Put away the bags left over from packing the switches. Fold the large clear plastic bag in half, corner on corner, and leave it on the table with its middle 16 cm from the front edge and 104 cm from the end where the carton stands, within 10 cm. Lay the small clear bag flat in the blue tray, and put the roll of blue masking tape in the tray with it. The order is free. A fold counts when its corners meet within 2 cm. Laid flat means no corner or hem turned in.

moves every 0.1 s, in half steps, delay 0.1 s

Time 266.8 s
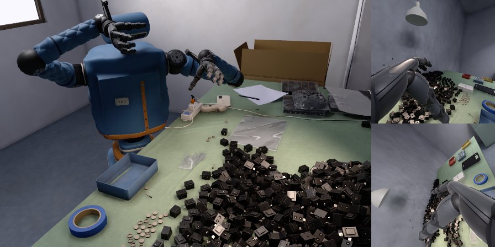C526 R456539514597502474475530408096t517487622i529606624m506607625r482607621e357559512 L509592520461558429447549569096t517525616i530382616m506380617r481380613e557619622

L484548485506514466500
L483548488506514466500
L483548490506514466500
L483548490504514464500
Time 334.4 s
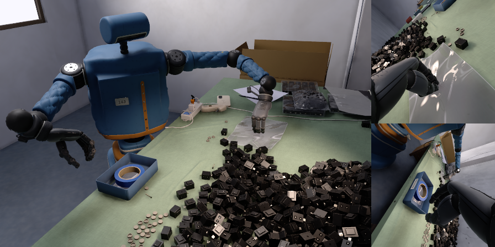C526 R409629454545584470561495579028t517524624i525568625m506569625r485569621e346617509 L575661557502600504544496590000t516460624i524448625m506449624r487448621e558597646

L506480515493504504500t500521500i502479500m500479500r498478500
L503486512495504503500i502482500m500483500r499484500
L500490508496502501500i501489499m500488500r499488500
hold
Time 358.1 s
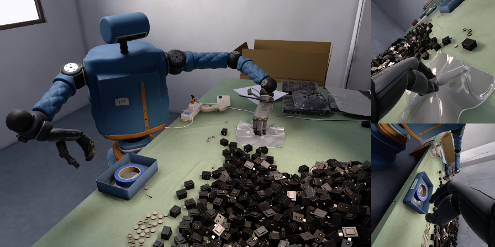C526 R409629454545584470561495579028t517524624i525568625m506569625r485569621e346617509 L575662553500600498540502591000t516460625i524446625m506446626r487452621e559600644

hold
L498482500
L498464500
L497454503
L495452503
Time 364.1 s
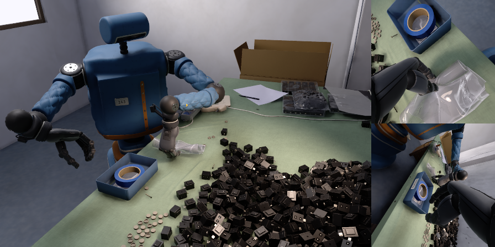C526 R408629454546584470561495579028t517524624i525568625m506569625r485569621e346617509 L478659513524582552535443574000t516460624i524446625m506446626r487452621e526615564

Lt501510499i501489499m500489499r499484500
Lt501515499i501487499m500487499r498483500
Lt500514500i501488500
Li501494500r499494500
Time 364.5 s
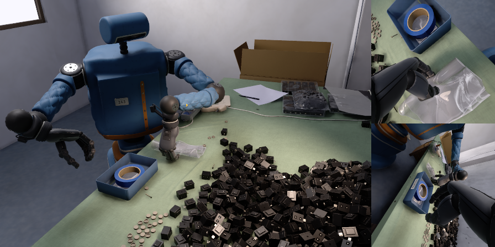C526 R408629454546584470561495579028t517524624i525568625m506569625r485569621e346617509 L478659513524582552534443574022t517472623i525434624m506434624r486434621e526615564

Li500498500
hold
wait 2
L497482495
L493466487
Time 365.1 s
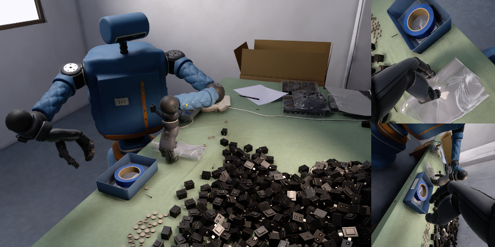C526 R408629454546584470561495579028t517524624i525568625m506569625r485569621e346617509 L478659513524582552534443574027t517475623i525432624m506432624r486432621e526615564

L490456482
L490452482
L492450483
L492448485496502501500
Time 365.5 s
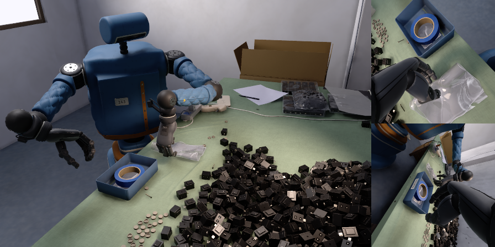C526 R408629454546584470561495579028t517524624i525568625m506569625r485569621e346617509 L476651509524582552534443574027t517475623i525432624m506432624r486432621e523611560

L493448489487502505500
L494446493478500509500
L500442498472500513500e531484517
L500440500470500513500
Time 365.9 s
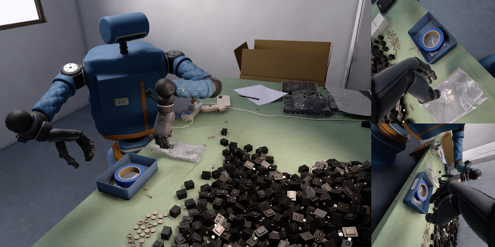C526 R408629454546584470561495579028t517524624i525568625m506569625r485569621e346618509 L475638505520589542538454580027t517475623i525432624m506432624r486432621e525605561

L500448500474500512500
L500460500480500511500
L500472502487500507500
L501484504
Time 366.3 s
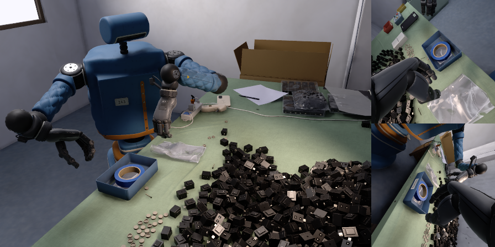C526 R408629454546584470561495579028t517524624i525568625m506569625r485569621e346618509 L474628504512596525541472587027t517475623i525432624m506432624r486432621e530604564

L500492502498500500500
hold
hold
hold
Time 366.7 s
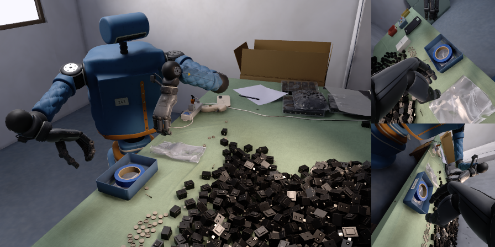C526 R408629454546584470561495579028t517524624i525568625m506569625r485569621e346618509 L474627504511597523541474587027t517475623i525432624m506432624r486432621e530604565

L495510522
L490524544498500500500
L489538564
L484548580499500502500
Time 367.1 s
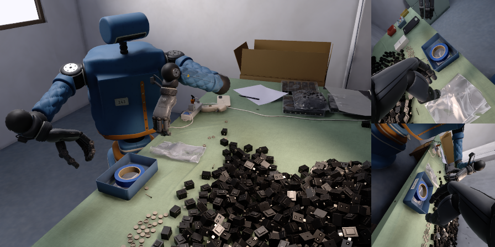C526 R408629454546584470561495579028t517524624i525568625m506569625r485569621e346618509 L473631510511597522541475588027t517475623i525432624m506432624r486432621e532606567

L482554589499500502500
L481556591499500502500
L481554585498500500500
L485548574498500500500e516528533
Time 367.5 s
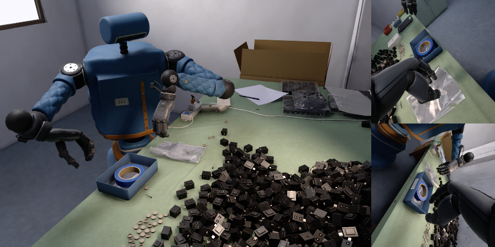C526 R408629454546584470561495579028t517524624i525568625m506569625r485569621e346618509 L468645531510597520541477588027t517475623i525432624m506432624r486432621e539617577

L489540550
L494534528
L497530513
L498528509
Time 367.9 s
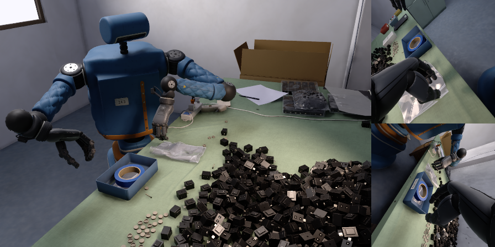C526 R409629454546584470561495579028t517524624i525568625m506569625r485569621e346618509 L467654539510597520542478588027t517475623i525432624m506432624r486432621e541622582

L499528504
L500528502
L503524503
L505516505
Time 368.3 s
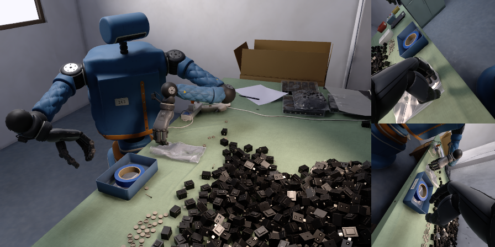C526 R409629454546584470561495579028t517524624i525568625m506569625r485569621e346618509 L467660539510597520541477588027t517475623i525432624m506432624r486432621e541625584

L506506507
L508500508
L511500510
L511500510
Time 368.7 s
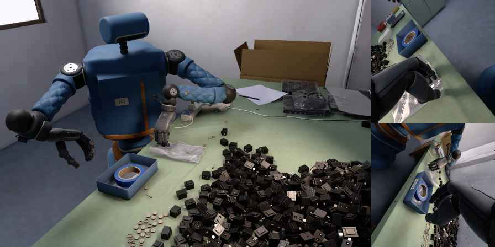C526 R408629454546584470561495579028t517524624i525568625m506569625r485569621e346618509 L469661540510598520542478588026t517475623i525432624m506432624r486432621e543625587

L509500510i500500501
L509500510
L511500510
L511500510
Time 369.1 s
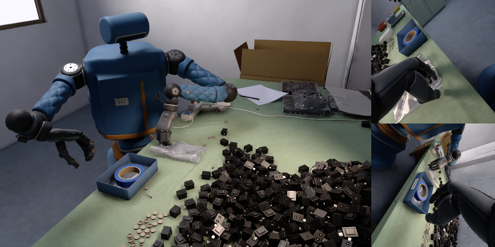C526 R408629454546584470561495579028t517524624i525568625m506569625r485569621e346618509 L470661542509598520542478588026t517475623i525432625m506432624r486432621e544625589

L506500509
hold
hold
L501482504
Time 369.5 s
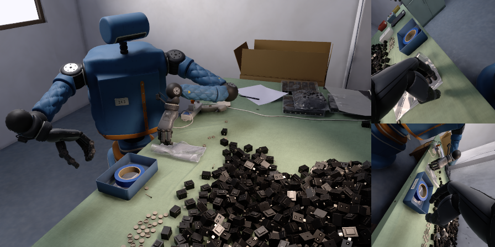C526 R409629454546584470561495579028t517524624i525568625m506569625r485569621e346618509 L471661542509598520541478588026t517475623i525432625m506432624r486432621e545625590

L501464504i500499500
L500452500t500499500
L501448498
L507446494498500500500
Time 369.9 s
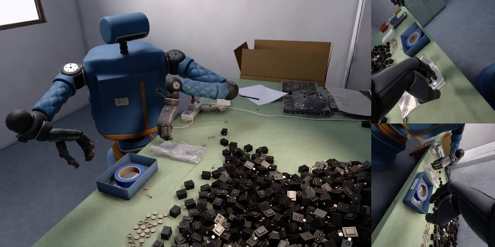C526 R409629454546584470561495579028t517524624i525568625m506569625r485569621e346618509 L472652542510597520542478588026t517474623i525432625m506432624r486432621e545620587

L515444486495500503500
L529438475491500504500
L541432464487500505500
L549428457485500508500e522464524
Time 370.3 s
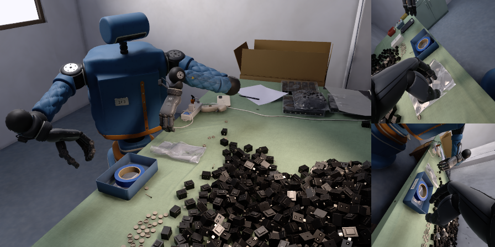C526 R409629454546584470561495579028t517524624i525568625m506569625r485569621e346618509 L477639536507599513542485590026t517474623i525432625m506432624r486432621e548614589

L551428455485500508500
L548434458485500508500
L541444464487500505500
L529460477490500502500
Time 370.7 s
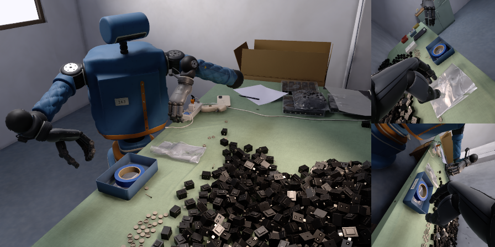C526 R409629454545584470561495579028t517524624i525568625m506569625r485569621e346617509 L488625526501600503543497590026t517474623i525432625m506432624r486432621e552608593

L515476486494500501500
L505488495
L500494500498500500500
hold
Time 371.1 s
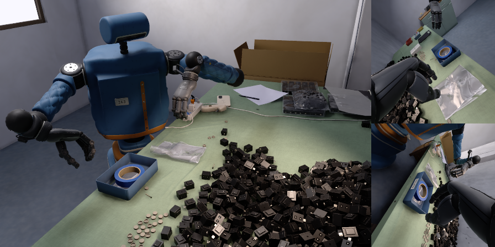C526 R409629454545584470561495579028t517524624i525568625m506569625r485569621e346617509 L490622524500600501543499590026t517474623i525432625m506432624r486432621e552607593

hold
hold
hold
L499500502
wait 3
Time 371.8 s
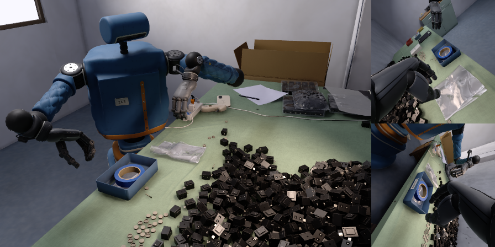C526 R409629454546584470561495579028t517524624i525568625m506569625r485569621e346617509 L490622524500600500543500590026t517474623i525432625m506432624r486432621e552607593

hold
hold
hold
hold
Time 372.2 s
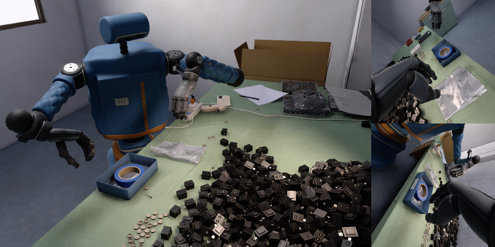C526 R409629454546584470561495579028t517524624i525568625m506569625r485569621e346617509 L490622524500600500543500590026t517474623i525432625m506432624r486432621e552607593

hold
hold
hold
hold
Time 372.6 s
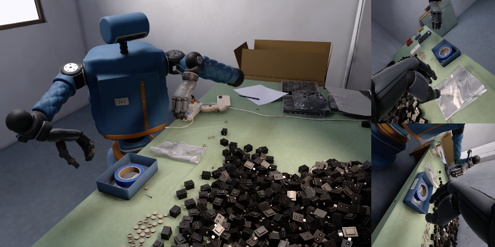C526 R409629454546584470561495579028t517524624i525568625m506569625r485569621e346617509 L490622524500600500543500590026t517474623i525432625m506432624r486432621e552607593

done
